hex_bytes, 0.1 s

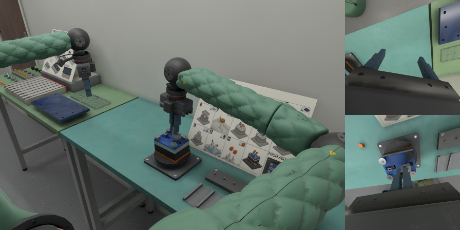R -17 487 837, -9 100 0, 73 7 -68, 6. L -378 423 1088, 0 100 0, -29 0 96, 88. Camera 1487, -2 46 89, 100 5 0

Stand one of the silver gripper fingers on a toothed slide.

8037FF80C800800800FFF7FF80080080080080032F
